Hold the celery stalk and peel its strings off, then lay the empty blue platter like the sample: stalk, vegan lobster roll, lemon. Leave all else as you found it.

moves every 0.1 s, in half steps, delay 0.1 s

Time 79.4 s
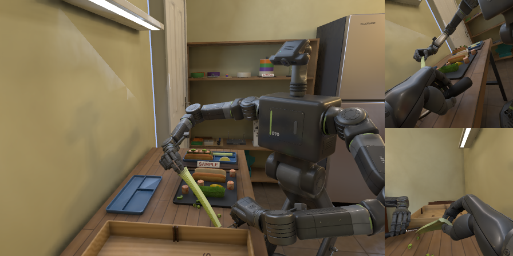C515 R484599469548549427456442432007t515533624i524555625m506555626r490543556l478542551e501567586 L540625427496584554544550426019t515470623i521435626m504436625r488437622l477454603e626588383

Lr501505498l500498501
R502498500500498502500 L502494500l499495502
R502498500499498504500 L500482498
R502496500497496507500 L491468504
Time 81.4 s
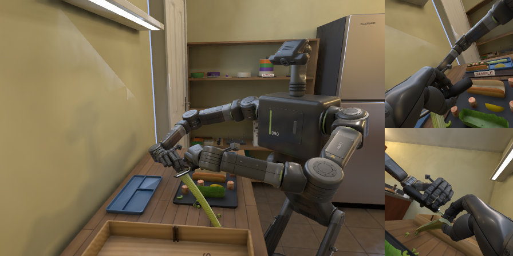C515 R483600469548550428509415447007t516532624i524555624m507555625r490543556l478542551e497573574 L502594471501581558545552427019t515470623i521435626m504436625r489437622l477452603e583577401

L501506508
hold
hold
L504498499
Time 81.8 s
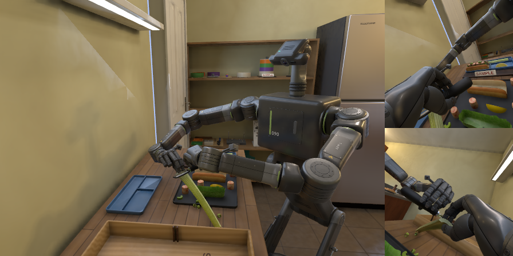C515 R483600469548550428509415448007t516532624i524555624m507555625r490543556l478542551e497573574 L502595473500581558545552427019t516470623i521435626m504436625r489437622l477452603e583577401

hold
L504498499500500498500
L504500501501500496500
L505502503501500494500
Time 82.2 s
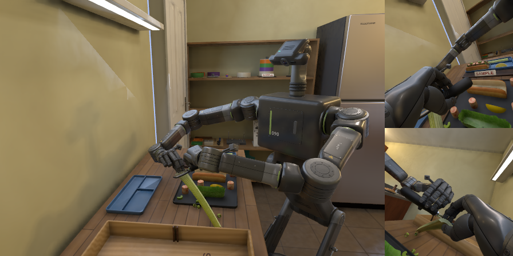C515 R483600469548550428509415448007t515532624i524555624m507555625r490543556l478542551e497573574 L502595473501581558545551427019t515470623i521435626m504436625r489437622l477452603e583577401

Ll499499501
Ll498499502
hold
hold
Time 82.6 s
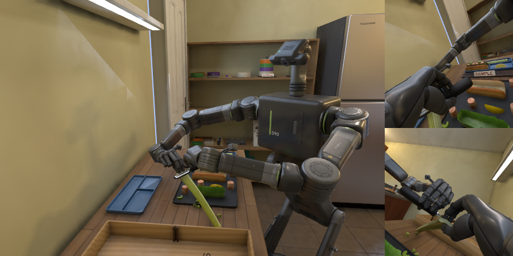C515 R483600469548550428509415448007t515532624i524554624m507554625r490543556l478542551e497573574 L502596473502581558546551427019t515470623i521435626m504436625r489437622l477452604e582577401

L504500499l498498502
L507502497l499497502
L520510486
Rt501513497i499497500m499496499 L535520471
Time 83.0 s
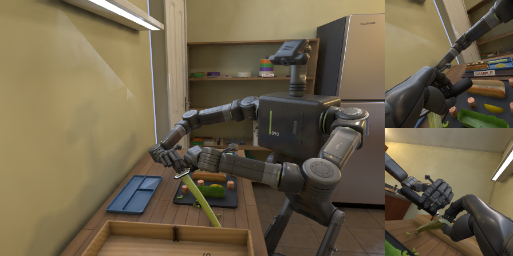C515 R483600469548550428509415448008t515531624i524554624m507554625r490543556l478542551e497573574 L503596472502581558546551427019t515470623i522435626m504436626r489436622l476451605e584578400

L552534453500498498500e552518464
L566546441500498498500e567522457
Rt502514496i499498499 L571552434500498500500e573526458
Rt503515495i499498498 L569552434t503473489
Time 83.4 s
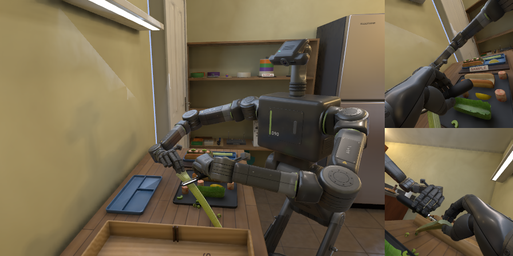C515 R484600469548550428509415448008t514531625i523553625m506555626r490543556l478542551e497573574 L514603461500582558546551427019t513470623i522435626m504435626r489435623l476450605e596582392

Rt503517495i499497499m500494497 L565552435500500498500
Rt504518494i499496498m500493496 L563554435498500498500
Rt504518494m500492496 L563556433e567518479
L562556431500500498500e566514481
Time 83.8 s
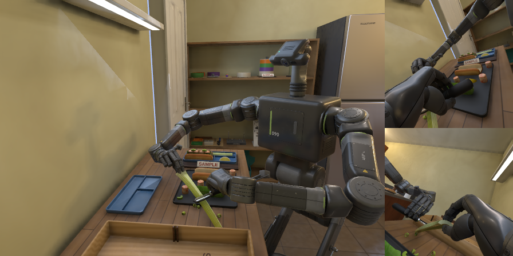C515 R483600469548550428509415448007t514532624i523553624m507555626r490543556l478542551e497573574 L524612450499582557546551427019t513470623i522435626m504435626r489435623l476450605e606586388

L560558430500498498500e561514486
L556556432e555514492
R502498502 L546548444e542510496
L537538458
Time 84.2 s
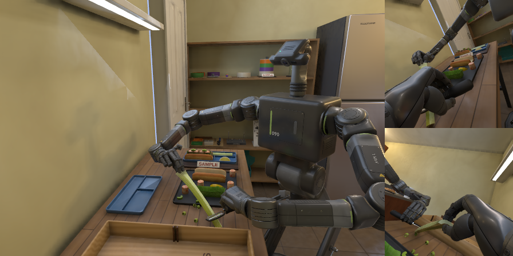C515 R484600469548550428509415448007t514532624i523553624m507556626r490543556l478542551e497573574 L534622437497583556546551427020t513470623i522435626m504435626r489434623l476451605e619588385

L529528468
Rt505517494m498491495 L523522473
L519506474
L516492475
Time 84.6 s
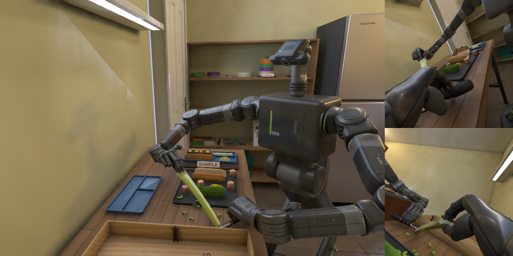C515 R483600469548550428509415448007t515533624i523555624m506555625r490543556l478542551e497573574 L539627430498583556546550427019t514470623i522435626m504436626r489435623l476451605e624589384

Ri499494498m500493497 L509484482
Rt501516495i499493498
Rt500511497i500495499m501496499
L502498500
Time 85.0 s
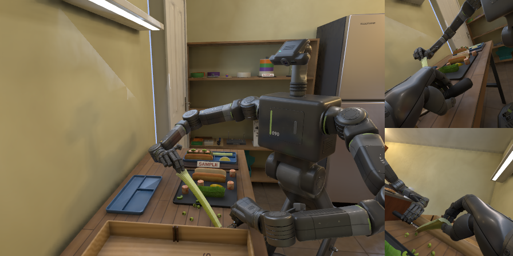C515 R483600469548550428509415448007t517533624i523555625m506555626r490543556l478542551e497573574 L540625427499583556547550427019t514470623i522435626m504436626r489435623l476451605e625588384

Rm500495498 Ll500499500
Rt500512496i499496498 L502492498
R502498500498498502500 L500482498
R502498500495496507500 L489464506
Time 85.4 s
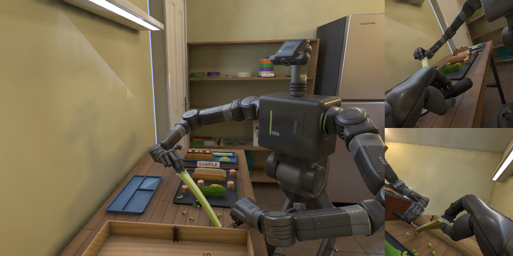C515 R483600469548550428510415448007t516532624i524555625m507555626r490543556l478542551e497573574 L540624427499583556547550427019t514470623i522435626m504436626r489436623l476450605e625588383

R502498500494494511500 L472450522
R502498500490492514500 L453442542e457480500
R502498500487488519500 L440442560e442480505
R500498502486486521500 L434444572e433486513
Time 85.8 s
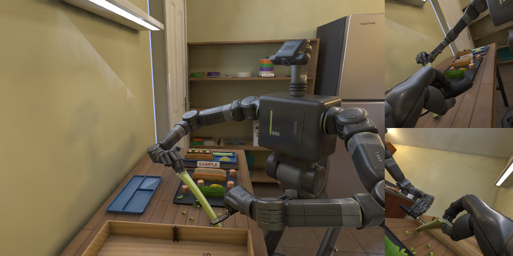C515 R483600469548550427520413454007t516532624i524555624m507555626r490543556l478542551e496574571 L532614434499583556547550427019t514470623i522435626m504436626r489436623l476450605e617584384

R502496500486484521500 L433446576500500502500e428486518
R502496500486486521500 L433446574e427482522
R504498499486484523500t499512497 L433446576e424478527
R502498502486486523500 L433448576e423478533
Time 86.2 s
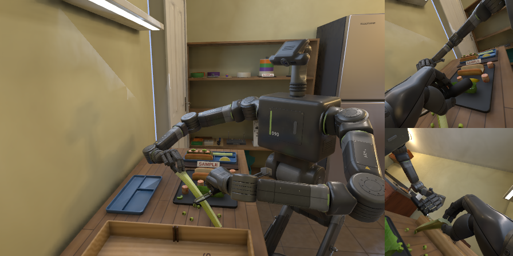C515 R483600469548550427537414466007t516532624i524555624m507555626r490543556l478542551e495575566 L518604449499583556546550427019t514470623i522435626m504436626r489436623l476450605e602581388

R502498500488486521500 L433448576502498502500e423474535
R502496500487486519500 L437454573
R504496497489488516500 L446466571
R504496499492490514500 L459478561500500500500
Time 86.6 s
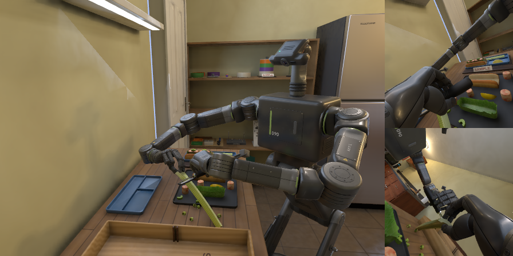C515 R483600469548549427551417477007t516532625i524555624m507555626r490543556l478542551e494575562 L505595464498582557547551428019t514470623i522435626m504436626r489436623l476450605e588577396

R504498499496494509500 L474488544
L487496527
R504498499498500502500 L495506517
L500508508
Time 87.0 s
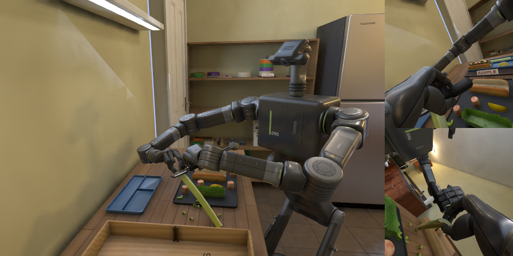C515 R483600469548550427555419481007t516532625i524555624m507555626r490543556l478542551e493575560 L501595471499582557547551428019t515470623i522435626m504436626r489436622l476451605e583576400

L501504504
hold
hold
Rt498512496i499497499m499496498
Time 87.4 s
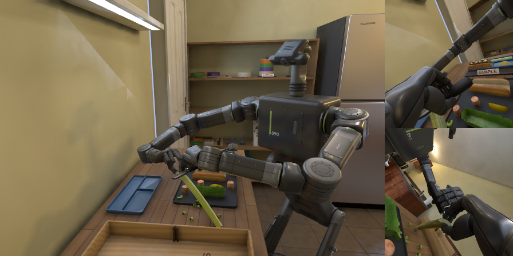C515 R483600469547550427555419481007t516532625i524555624m507554626r490543556l478542551e493575561 L500595472498582557547551428019t515470623i521435626m504436625r489437622l477451605e583577401

L504498501
L504498501498494500500
L506500501496490501500
L522508490
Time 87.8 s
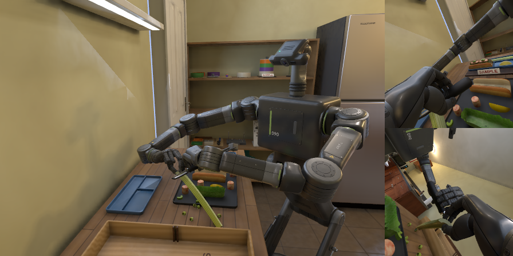C515 R483600469547550427555419481007t515532624i523555624m506555626r490543556l478542551e493575561 L500596472497583556549550429019t515470623i521435626m504436625r489437622l476450605e583577400

L540518476500498498500e537506471
L559530458
L567538447502502498500
R502496500 L570544438502502498500
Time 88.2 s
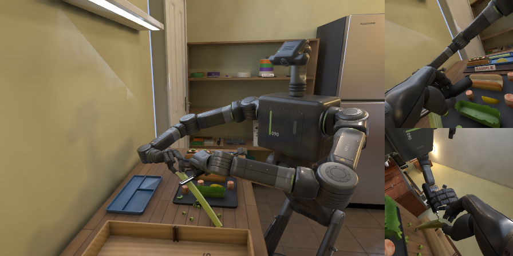C515 R483600469548550427555419481007t515532624i523555624m506555626r490543556l478542551e493575561 L510601465497583556550549429019t515470623i521435626m504436625r489437622l476450605e594580393

L568542438504502497500e568524471
L567544434503502495500
L563542433
L561544434502504498500
